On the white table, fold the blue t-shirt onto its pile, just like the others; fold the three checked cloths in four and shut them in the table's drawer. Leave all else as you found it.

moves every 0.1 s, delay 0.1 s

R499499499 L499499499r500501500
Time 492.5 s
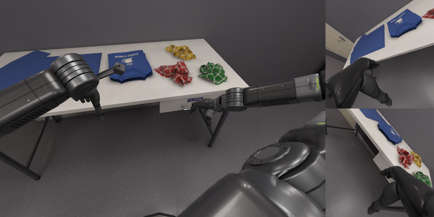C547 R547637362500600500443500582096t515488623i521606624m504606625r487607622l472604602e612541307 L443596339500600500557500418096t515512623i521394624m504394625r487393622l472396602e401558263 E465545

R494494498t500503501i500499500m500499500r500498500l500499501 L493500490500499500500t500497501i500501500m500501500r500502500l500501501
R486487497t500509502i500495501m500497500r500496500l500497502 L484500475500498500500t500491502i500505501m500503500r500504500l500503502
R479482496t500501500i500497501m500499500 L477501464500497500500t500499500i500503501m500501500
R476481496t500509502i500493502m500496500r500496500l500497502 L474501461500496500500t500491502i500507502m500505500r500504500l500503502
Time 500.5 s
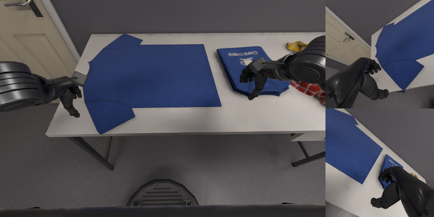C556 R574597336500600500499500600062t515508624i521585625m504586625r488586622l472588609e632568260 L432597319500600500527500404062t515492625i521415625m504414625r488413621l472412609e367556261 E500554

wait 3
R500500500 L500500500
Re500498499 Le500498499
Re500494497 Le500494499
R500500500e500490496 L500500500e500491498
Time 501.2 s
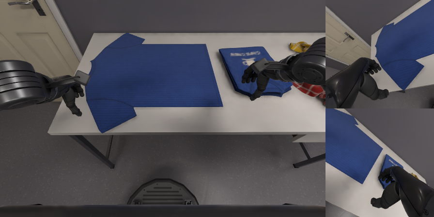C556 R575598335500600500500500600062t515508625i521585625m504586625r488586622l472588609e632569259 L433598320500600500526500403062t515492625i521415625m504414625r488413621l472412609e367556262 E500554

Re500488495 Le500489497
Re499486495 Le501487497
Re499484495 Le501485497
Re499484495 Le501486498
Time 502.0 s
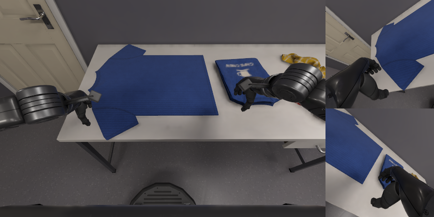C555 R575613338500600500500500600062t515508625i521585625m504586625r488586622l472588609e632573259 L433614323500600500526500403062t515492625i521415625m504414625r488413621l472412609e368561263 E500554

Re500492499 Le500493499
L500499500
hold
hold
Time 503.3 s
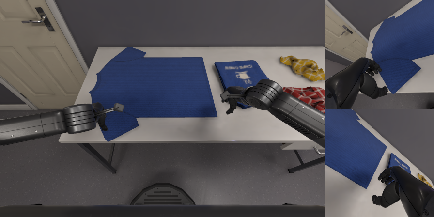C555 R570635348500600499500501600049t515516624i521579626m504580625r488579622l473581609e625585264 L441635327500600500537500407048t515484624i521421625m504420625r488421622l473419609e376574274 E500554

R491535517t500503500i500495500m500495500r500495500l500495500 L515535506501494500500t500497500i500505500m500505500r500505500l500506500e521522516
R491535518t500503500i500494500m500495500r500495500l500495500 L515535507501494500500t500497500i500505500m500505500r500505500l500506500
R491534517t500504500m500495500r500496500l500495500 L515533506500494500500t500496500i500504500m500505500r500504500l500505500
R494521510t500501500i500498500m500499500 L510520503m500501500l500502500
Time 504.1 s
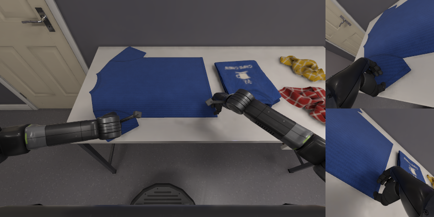C555 R566654357500600500500500600029t516525624i521568625m504570625r488571622l472573609e614597270 L449654330500600500547500412026t515472623i521432625m504430625r488429621l472427609e388588282 E500554

hold
R500499500
L499498500
hold
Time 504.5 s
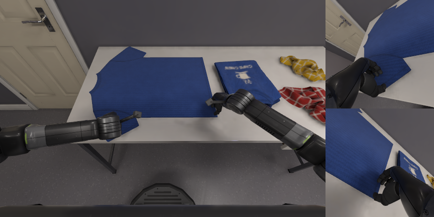C555 R566654357500600500500500600032t515524624i521571625m504570625r488571622l472573609e614597270 L449654330500600500547500412031t515476624i521430625m504430626r488429621l472427609e388587282 E500554

Lt500501500
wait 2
R499502500 L500502500
R498505501 L499506501
R497508501 L499508501
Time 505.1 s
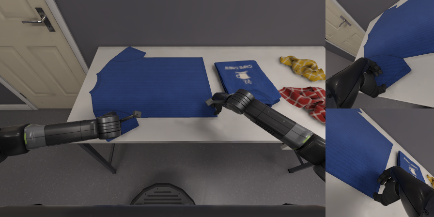C555 R566654357500600500500500600032t515524624i521571625m504570625r488571622l472573609e614597270 L449654331500600500547500412032t515477624i521430625m504430626r488429621l472427609e388587282 E500554

R497507500 L498507501
R498504499 L499504500
R499501499
hold
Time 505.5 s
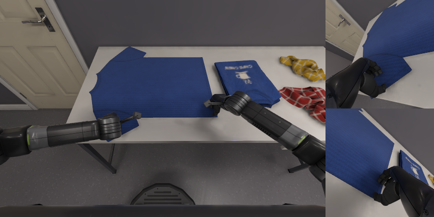C555 R565657358500600500500500600032t515524624i521571625m504570625r488571622l472573609e612599270 L448657331500600500547500412032t515477624i521430625m504430626r488429621l472427609e388588281 E500554

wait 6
R500500499 L499500500
L499501500
R500500499 L500501499
R500500499
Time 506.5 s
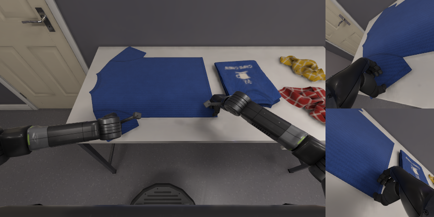C555 R565658358500600500500500600032t515524624i521571625m504570625r488571622l472573609e612599270 L448658331500600500547500412032t515477624i521430625m504430626r488429621l472427609e388589281 E500554

hold
R500499499
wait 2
R500500499 L500500499
R500501499 L499501499
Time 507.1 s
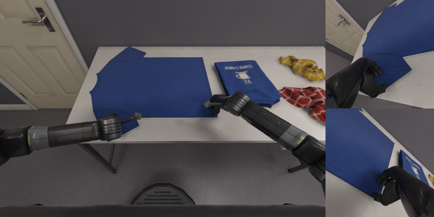C555 R565658358500600500500500600032t515524624i521571625m504570625r488571622l472573609e612599270 L448658331500600500547500412032t515477624i521430625m504430626r488429621l472427609e389589281 E500554

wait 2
Lm500500499
L500500500
Ri500499500 Lm499500500
R500500499
R500502499 L500502499t501500501
Ri500500501m499501501
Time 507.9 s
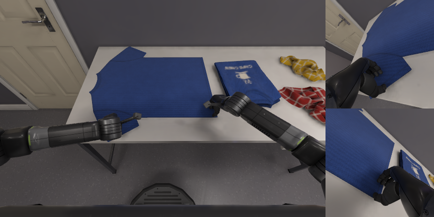C555 R565658358500600500500500600032t515524624i521570625m504570625r488571622l472573609e612599270 L448658331500600500547500412032t515477624i521430625m504430625r488429621l472427609e389589281 E500554

R500502499 Li500499500m501500500
hold
Lt501501500
Rm500501500
Rt500501500i500497500m500499500r500497500l500497500 Lt501499500i500502500m500502500r500502500l500502500
Rt500502500i501498499m500498500r500498500l500498500 Lt501494499m500501500r500506500l500506500
Lt501488497i500505499m500502499
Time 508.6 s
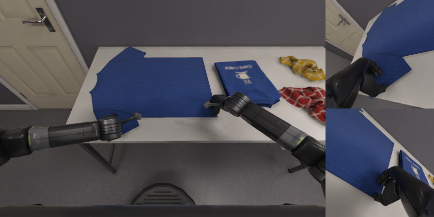C554 R565658358500600501500499600031t515524624i521570626m504570625r488570622l472572609e612599270 L448658332500600500547500412031t515476624i521430625m504430625r488429621l472427609e389589282 E500554

Ri500499499 Lt501484496i500507498m500504499r500504500
Rt500503500i500497500m500498500r500498500l500498500 Lt501486496i500507498l500502500
Rt501509498r500494500l500495500 Lt501485495i500509498m500505499r500502500
Rt502518495i500492498m500496499l500494500 Lt501492498i500506499r500502500l500502500
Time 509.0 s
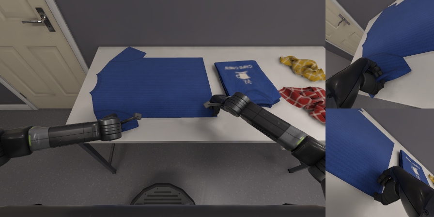C555 R565658358500600500500500600027t515525625i521568625m504568625r488569622l472571609e612599270 L448659331500600500547500412010t516461621i521436624m504434624r488435622l472433609e389589281 E500554

Rt502521493i499490497m500494498r500495500l500495500 Lt500498500i500503500r500503500l500503500
R500501499t501516494i499490497 Lt500502502m500501501r500503500l500503500
Rt501509497m500496499r500498500l500498500 Lt500503502r500503500l500503500
Rt501508497i500493498m500496499r500498500l500498500 Lt500501501i500502500m500501501
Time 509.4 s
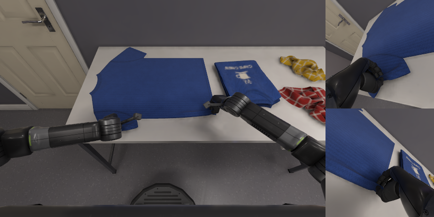C555 R565659358500600500500500600001t517544619i520560623m504562623r488562622l472564609e612599270 L448659331500600500547500412002t516456620i521440624m505437624r488438622l472436609e389589281 E500554

Rt501511496i500491498r500498500l500498500 Lt500497499i500504500m500502500r500502500l500502500
Rt501513494i500489497m501495499r500497500l500498500 Lt500494498i500505499m500503500r500502500l500502500
Rt502515493i500488496m501494499l501498500 L500500499t501489496i500507498m500505499
Rt502516492i500487495m500493498r500497500l501497500 Lt501486494i499509497m500505499r500502500l500502500
Rt502517492i499486495m500493498 Lt502482492i499512496m500506498
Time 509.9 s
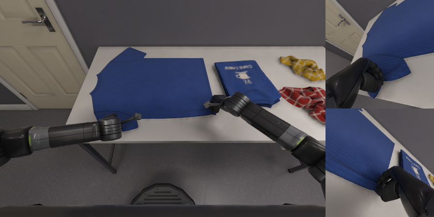C555 R565659358500600500500500600000t517545620i521559624m504560624r488559622l472561609e612599270 L448659331500600500547500412000t516456621i521441624m505440624r488441622l472439609e389589281 E500554

R500500499t501518492l500498500 Lt502481491i499513495m500506498r500502500l501502500
Rr500499500 Lt502480490i499514495m500506498r500502500
R500500499t502519491i499485494m500492497r500498500l500498500 L499499500i499515495m500506498l500502500
Ri500484494 Lt503479489i500516494r500502500
R500500500 Lm500506498l500502500
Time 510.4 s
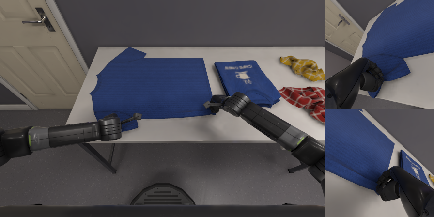C555 R565658358500600500500500600000t516546620i520560625m504559624r488556622l473557609e612599270 L448658331500600500547500412000t516454621i520441625m504443624r488444622l472442609e389589282 E500554

Rm501492497 Lt503479489i499517493m500507497r500502500
Rt502520490i499483494r500499500l500499500 Li498516494
Rm501492497 Ll500501500
Rm501491497
Ri498483493r500499500l500499500 Li499517493r500501500
Rt501521489 Lt503480489
Rm500491496
Ri499482493
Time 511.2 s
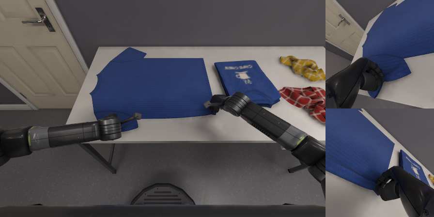C555 R565658358500600500500500600000t517545621i521559625m504558625r488553622l473555609e612599270 L448658331500600500547500412000t516452620i523442625m503444624r488447622l472445609e389589281 E500554

Lt503480490
hold
Rt502522489r500499500l500499500 Ll500501500
Li497517493m501507497r500501500
hold
R500498499m501491496 L500498500t503480489
R500495499 L500495500i498518493
R500492499 L500492499
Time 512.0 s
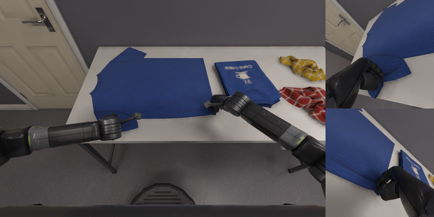C555 R565658358500600500500500600000t517545621i521559625m504558625r488552622l472554609e612599270 L448658331500600500547500412000t515451621i522442625m504444624r488448622l472446609e389589281 E500554

R500490500 L500490499l500501500
R500489500 L500490499m501508497e499494503
R499489500 L500490499r500501500
R499491499 L500492499
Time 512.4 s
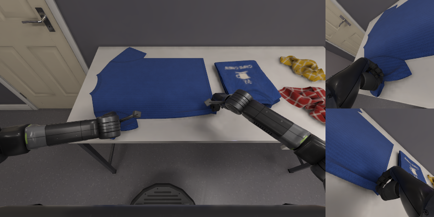C555 R565655358500600500500500600000t517545621i521559625m504558625r488552622l472554609e613598270 L448655331500600500547500412000t515451621i522442626m504444624r488448622l472446609e388588282 E500554

R500495499
hold
hold
hold
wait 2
